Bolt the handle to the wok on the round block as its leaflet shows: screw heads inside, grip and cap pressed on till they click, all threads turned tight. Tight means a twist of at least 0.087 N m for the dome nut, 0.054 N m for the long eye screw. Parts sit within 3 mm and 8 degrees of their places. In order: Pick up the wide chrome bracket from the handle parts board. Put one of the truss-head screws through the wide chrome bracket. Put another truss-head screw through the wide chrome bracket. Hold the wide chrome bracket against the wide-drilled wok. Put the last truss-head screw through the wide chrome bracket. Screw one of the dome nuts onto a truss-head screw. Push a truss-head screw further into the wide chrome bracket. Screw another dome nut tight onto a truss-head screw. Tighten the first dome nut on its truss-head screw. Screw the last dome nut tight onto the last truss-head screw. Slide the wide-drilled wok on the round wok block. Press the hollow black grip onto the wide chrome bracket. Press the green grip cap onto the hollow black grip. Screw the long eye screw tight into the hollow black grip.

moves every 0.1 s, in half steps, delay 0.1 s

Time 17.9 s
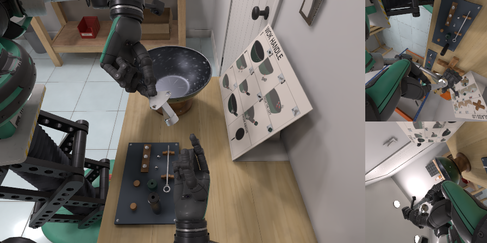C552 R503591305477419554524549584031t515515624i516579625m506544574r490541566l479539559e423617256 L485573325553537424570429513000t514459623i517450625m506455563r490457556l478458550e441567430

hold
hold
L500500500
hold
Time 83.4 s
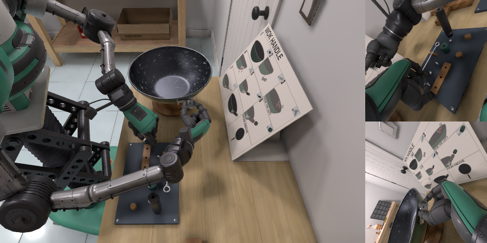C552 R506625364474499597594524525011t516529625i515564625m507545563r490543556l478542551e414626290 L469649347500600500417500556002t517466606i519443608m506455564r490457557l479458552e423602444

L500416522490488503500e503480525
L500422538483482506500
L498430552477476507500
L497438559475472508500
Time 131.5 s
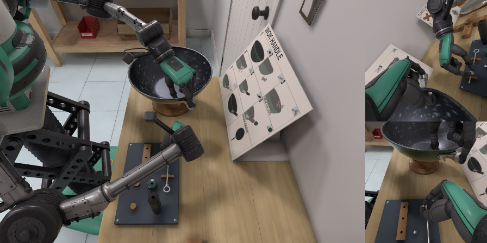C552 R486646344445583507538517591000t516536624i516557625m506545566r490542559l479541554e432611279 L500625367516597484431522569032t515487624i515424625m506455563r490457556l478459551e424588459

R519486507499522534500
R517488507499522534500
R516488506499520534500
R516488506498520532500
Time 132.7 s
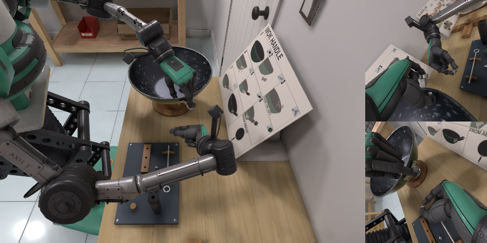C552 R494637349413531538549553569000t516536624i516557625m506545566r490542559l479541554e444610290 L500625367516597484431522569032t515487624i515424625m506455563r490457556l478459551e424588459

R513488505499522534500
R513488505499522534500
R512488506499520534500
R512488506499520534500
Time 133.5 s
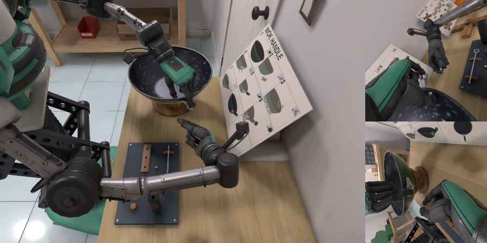C552 R500631352423491564536576554000t516536624i516557625m506545566r490542559l479541554e445611294 L500625367516597484431522569032t515487624i515424625m506455563r490457556l478459551e424588459

R509490505499520534500
R507492505497522535500
R503496505499522534500
R496502506499520534500
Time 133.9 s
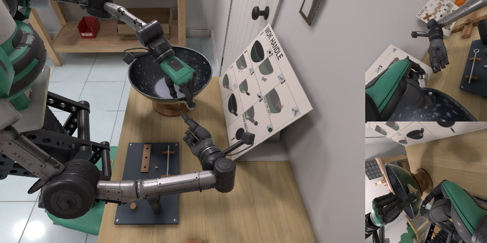C552 R502628354438475575524585548000t516536624i516557625m506545566r490542559l479541554e443613293 L500625367516597484431522569032t515487624i515424625m506455563r490457556l478459551e424588459

R492508506499520534500
R487514506499522534500
R484518503499520531500
R487514502499512521500
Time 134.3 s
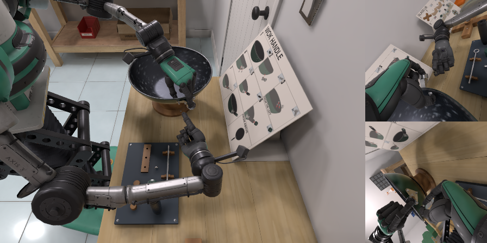C552 R501630355458464583510589544000t516536624i516557625m506545566r490542559l479541554e436617291 L500625367516597484431522569032t515487624i515424625m506455563r490457556l478459551e424588459

hold
hold
hold
R492508502500508513500
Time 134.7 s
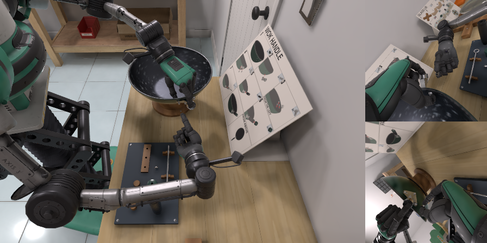C552 R500631356463461585506590543000t516536624i516557625m506545566r490542559l479541554e433618291 L500625367516597484431522569032t515487624i515424625m506455563r490457556l478459551e424588459

R483518506500516527500
R478516515500518527500t501505499m500499500
R480506523500514522500
R488496526500508513500
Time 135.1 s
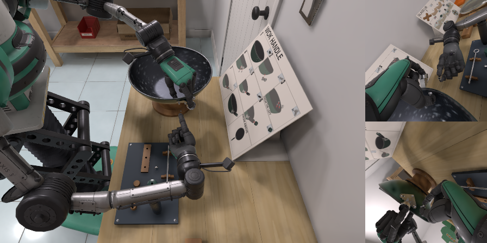C552 R497633359479457588495590543000t516536624i516557625m506544567r490542559l479541554e425622289 L500625367516597484431522569032t515487624i515424625m506455563r490457556l478459551e424588459

R492492521
R497494512
hold
hold
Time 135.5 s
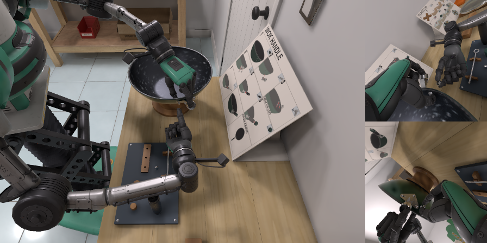C552 R496632362481457588493590543000t516536624i516557625m506544567r490542559l479541554e424622290 L500625367516597484431522569032t515487624i515424625m506455563r490457556l478459551e424588459

hold
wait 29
Rt499504499
hold
hold
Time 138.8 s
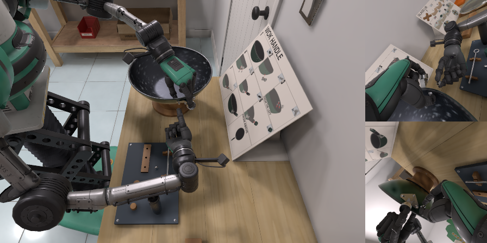C552 R496632362481457588493590543000t516536624i516557625m506544567r490542559l479541554e424622290 L500625367516597484431522569032t515487624i515424625m506455563r490457556l478459551e424588459

hold
hold
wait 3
R502498504
R502498508498502501500
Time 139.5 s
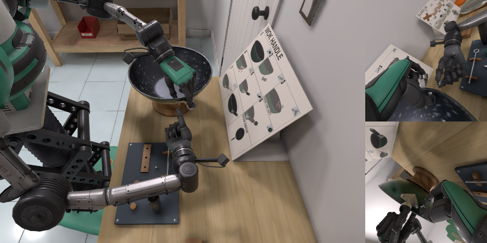C552 R497632362481457588493590543000t515536624i516557625m506544567r490542559l479541554e424622290 L500625367516597484431522569032t515487624i515424625m506455563r490457556l478459551e424588459

R503498512
R502498514t501505499i501495499
R503496512
R501496506
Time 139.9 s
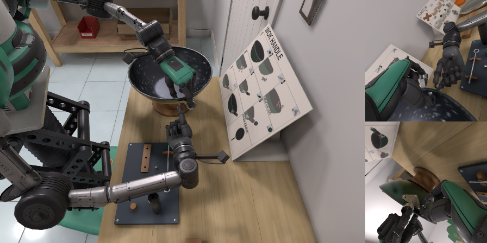C552 R497632364482457589493590542000t516536624i516557626m506544567r490542559l479541554e424622291 L500625367516597484431522569032t515487624i515424625m506455563r490457556l478459551e424588459

R499496503499500498500
hold
hold
hold
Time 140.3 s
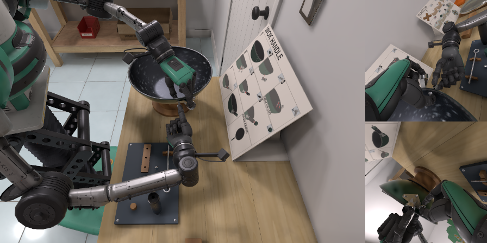C552 R497631365482458589494591542000t516536624i516557626m506544566r490542559l479541554e424623291 L500625367516597484431522569032t515487624i515424625m506455563r490457556l478459551e424588459

hold
hold
hold
hold
Lt500480497
hold
hold
Lt501480497
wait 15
R500500500
hold
R499498503
hold
R499498503
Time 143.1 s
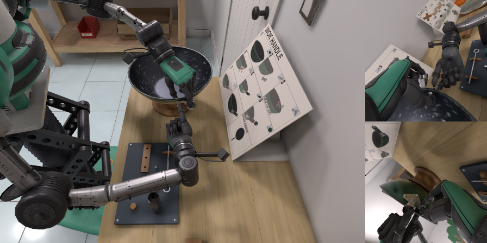C552 R497631365482458589494591542000t516536624i516557626m506544566r490542559l479541554e424623291 L500625367516597484431522568032t514487624i515424625m506455563r490457556l478459551e424588459

hold
R499498503
hold
R499498503
hold
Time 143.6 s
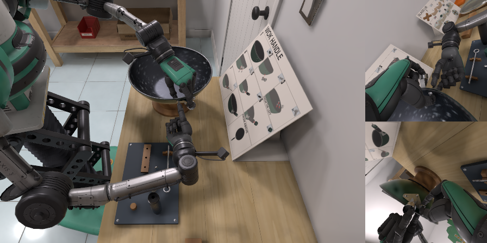C552 R497631366482458589494591542000t516536624i516557626m506544566r490542559l479541554e424623291 L500625367516597484431522568032t514487624i515424625m506455563r490457556l478459551e424588459

R499498503
R499498503
hold
R501498502
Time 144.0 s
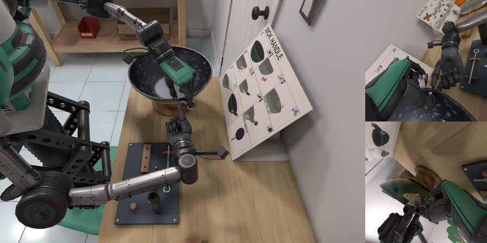C552 R497631366482458589494591542000t516536624i516557626m506544566r490542559l479541554e424623291 L500625367516597484431522568032t514487624i515424625m506455563r490457556l478459551e424588459

R499498503
hold
R499498503
hold
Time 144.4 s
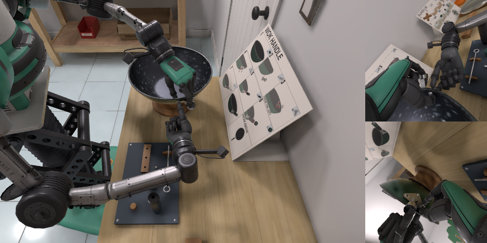C552 R497630367482458589494591542000t516536624i516557626m506544566r490542559l479541554e424623291 L500625367516597484431522568032t514487624i515424625m506455563r490457556l478459551e424588459

R499498503
hold
R499498503 Lt502480497
Ri501494498
Rt500506498i501492497m500500499r500500499
R500498500t500507498m500501498l500501499
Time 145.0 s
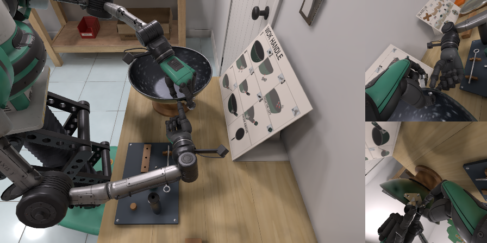C552 R497630367482458589494591542000t516536624i516557626m506544566r490542559l479541554e424623291 L500625367516597484431522569032t515487624i515424625m506455563r490457556l478459551e424588459

R499500498t500509497i501491497r500501498l500501498
R502500499t500510497i501490497m500501498r500501498
R499502498i502489496m500500498r500501498
R497502495l500500499
R496500497i502490497
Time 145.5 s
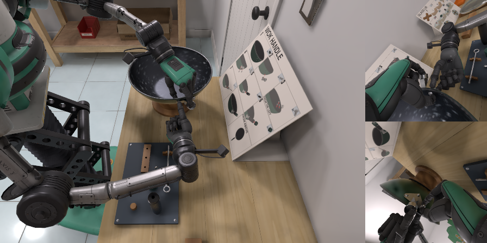C552 R497630367482458589494591542000t516536624i516557625m506545564r490543557l478542552e424623292 L500625367516597484431522569032t515487624i515424625m506455563r490457556l478459551e424588459

hold
R500500500t500511496i501490496
R501498502i501489496
R500498504
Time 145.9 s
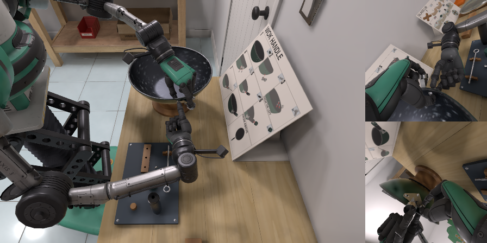C552 R497630367482458589494591542000t516536624i516556625m506545563r490543556l478542551e424623291 L500625367516597484431522569032t515487624i516424625m506455563r490457556l478459551e424588459

Rt500508497i501492497
R499498503t500505498i501494498
R498496505t500507498i501493498m500500501l501500501
Rt500508498l501500500
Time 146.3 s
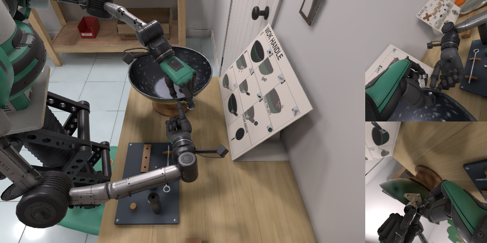C552 R497630367482458589494591542000t516536624i516556625m506545563r490543556l478542551e424623292 L500625367516597484431522569032t515487624i515424625m506455563r490457556l478459551e424588459

Rt501510498i502491497m500501500
Rt501510497i502489496m500500499
hold
R499498503
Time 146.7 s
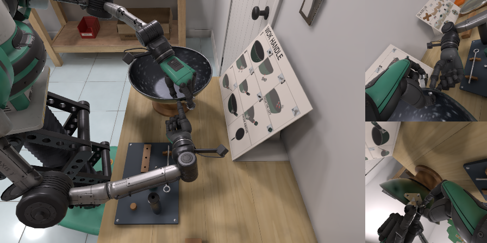C552 R496630368482458589494591542000t516536624i516556625m506545563r490543556l478542551e424623292 L500625367516598484431522569032t515487624i515425625m506455563r490457556l478459551e424588459

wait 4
R501498502
hold
R499498503
hold
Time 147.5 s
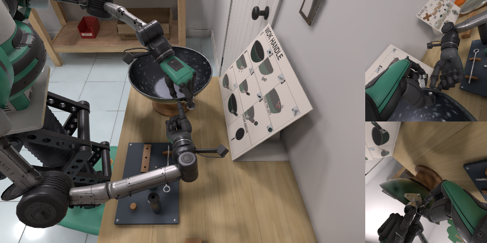C552 R497630368482458589494591542000t516536624i516556625m506545563r490543556l478542551e424623292 L500625367516597484431522569032t515487624i515424625m506455563r490457556l478459551e424588460

R498498501
R499496498
R501496497
R501496497
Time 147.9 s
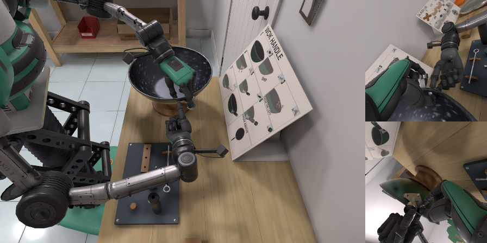C552 R496630367482458589494591542000t516536624i516557625m506545563r490543556l478542551e424623291 L500625367516597484431522569032t515487624i515424625m506455563r490457556l478459551e424588459

R503498496 Lt501480497
R501500497
hold
R498498501 Lt501479497
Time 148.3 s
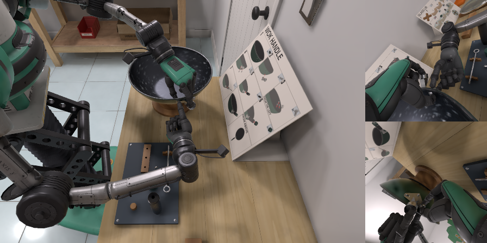C552 R497630367482458589494591542000t516537624i516557626m506545563r490543556l478542551e424623291 L500625367516597484431522569032t515487624i515424625m506455563r490457556l478459551e424588459

R499498503
R499498503 Lt501480497
R499498503
R499496503
R501496502
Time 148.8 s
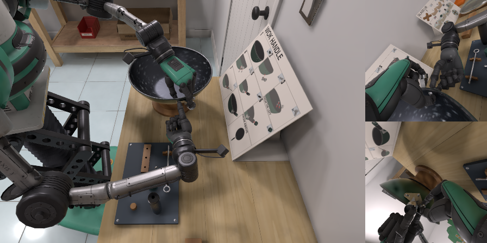C552 R497630367482458589494591542000t516537624i516557625m506545563r490543556l478542551e424623291 L500625367516597484431522569032t515487624i515424625m506455563r490457556l478459551e424588459

R502500499
R500502500
R499500503
hold
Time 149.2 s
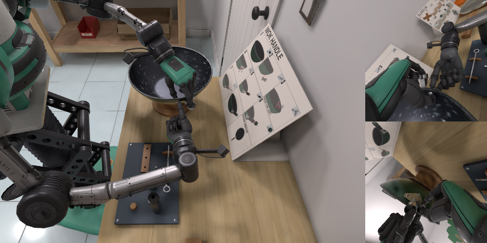C552 R497630367482458589494591542000t516537624i516557625m506545563r490543556l478542551e424623292 L500625367516597484431522569032t515487624i515424625m506455563r490457556l478459551e424588459

R499498503
R500498504
R499500503
R501502502
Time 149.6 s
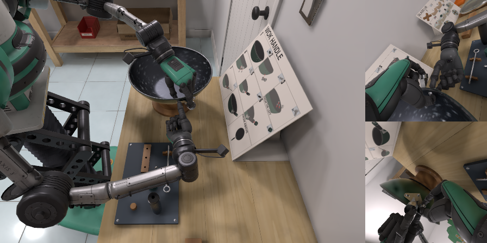C552 R497630368482458589494591542000t516537624i516557625m506545563r490543556l478542551e424623292 L500625367516597484431522569032t515487624i515424625m506455563r490457556l478459551e424588459

R500500500
R498498501
hold
R499498503
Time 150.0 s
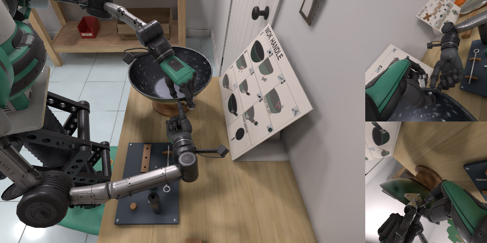C552 R497630367482458589494591542000t516536624i516556625m506545563r490543556l478542551e424623292 L500625367516597484431522569032t515487624i515424625m506455563r490457556l478459551e424588459

R500498504
R499500503
R498502501
R497500499
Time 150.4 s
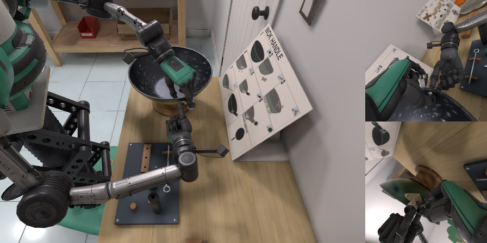C552 R497630367482458589494591542000t516536624i516556625m506545563r490543556l478542551e424623292 L500625367516597484431522569032t515487624i515424625m506455563r490457556l478459551e424588459

R498500501
R499498503i501491497
Rt501508498i501493498
R497498504i501492497
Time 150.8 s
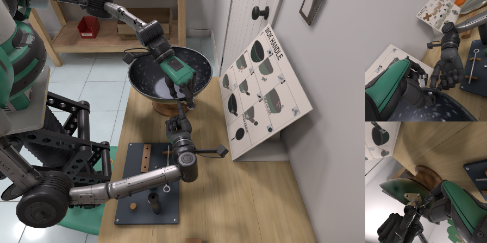C552 R497630367482458589494591542000t516536624i516556625m506545563r490543556l478542551e424623292 L500625367516597484431522569032t515487624i515424625m506455563r490457556l478459551e424588459

R497500504t501510497i502490496
R496500500
Rt500511496
R496500497
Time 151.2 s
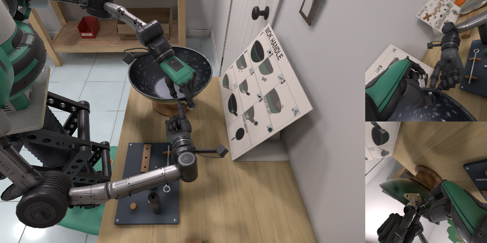C552 R496631367482458589494591542000t517536624i517556625m506545563r490543556l478542551e424623291 L500625367516597484431522569032t515487624i515424625m506455563r490457556l478459551e424588459

R498500496
R499498498
R500498500
R499498503
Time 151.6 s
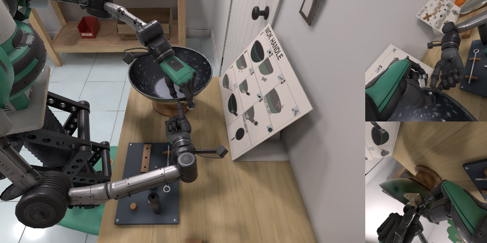C552 R496630367482458589494591542000t517536624i517556625m506545563r490543556l478542551e424623291 L500625367516597484431522569032t515487624i515424625m506455563r490457556l478459551e424588459

hold
R497498504
hold
R497496499
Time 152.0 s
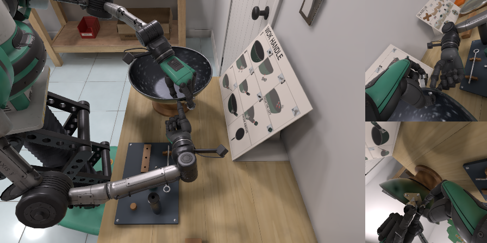C552 R496630368482458589494591542000t516536624i517556625m506545563r490543556l478542551e424623291 L500625367516597484431522569032t515487624i515424625m506455563r490457556l478459551e424588459

R498498496
R500500500
R499498503
hold
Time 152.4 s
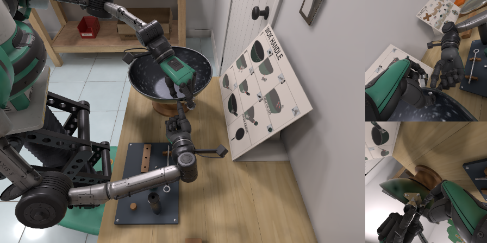C552 R496630367482458589494591542000t516537624i517557625m506545563r490543556l478542551e424623291 L500625367516597484431522569032t515487624i516424625m506455563r490457556l478459551e424588459

R499498503
hold
R498496501
R499496498
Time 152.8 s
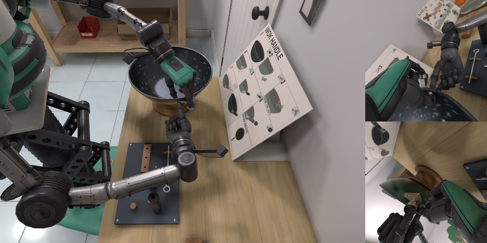C552 R496630368482458589494591542000t516537624i517557625m506545563r490543556l478542551e424623291 L500625367516597484431522569032t515487624i515424625m506455563r490457556l478459551e424588459

R502498499
R501498502
R499496503
R499496503
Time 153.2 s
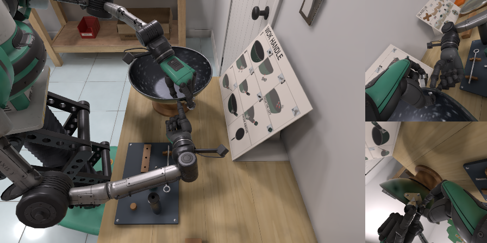C552 R496630367482458589494591542000t516537624i516557625m506545563r490543556l478542551e424623291 L500625367516597484431522569032t515487624i515424625m506455563r490457556l478459551e424588459

hold
R500496500
R502496499
R503498501
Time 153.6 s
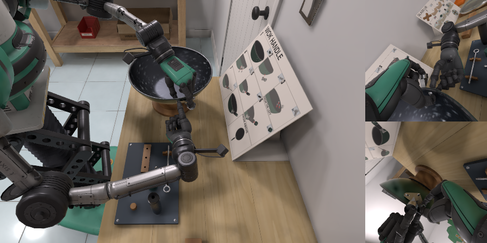C552 R496630367482458589494591542000t516537623i516557625m506545563r490543556l478542551e424623291 L500625367516597484431522569032t515487624i515424625m506455563r490457556l478459551e424588459

Rt501508498i502488496
R499498503 L499500498t502480497
hold
hold
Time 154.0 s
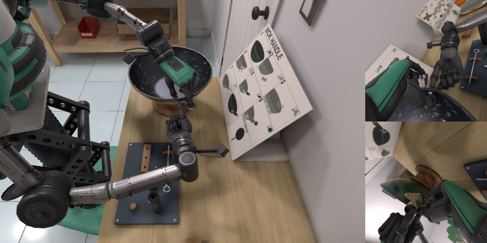C552 R497630367482458589494591542000t516537624i517557625m506545563r490543556l478542551e424623292 L500625367516597484431522569032t515487624i515424625m506455563r490457556l478459551e424588459

R502498499
hold
R501498502
R499500503
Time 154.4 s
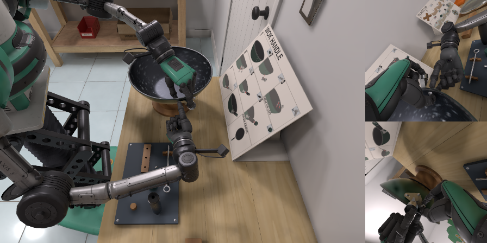C552 R497630367482458589494591542000t516537624i517557625m506545563r490543556l478542551e424623292 L500625367516597484431522569032t515487624i515424625m506455563r490457556l478459551e424588459

hold
R499498503
R501498502
R503500501
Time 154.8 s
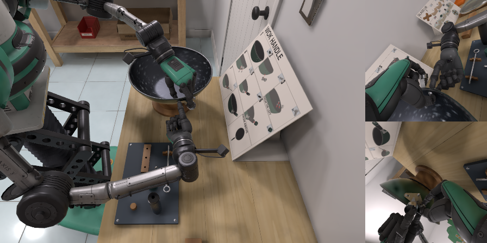C552 R497630367482458589494591542000t516537624i517557625m506545563r490543556l478542551e424623292 L500625367516597484431522569032t515487624i515424625m506455563r490457556l478459551e424588459

hold
R498500501
R499500503
R499500503
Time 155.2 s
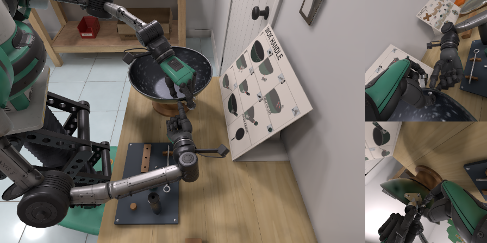C552 R497630367482458589494591542000t516537624i517557625m506545563r490543556l478542551e424623292 L500625367516597484431522569032t515487624i515424625m506455563r490457556l478459551e424588459

Rt502510497i501489496
R501500502
R503502501
R501502502
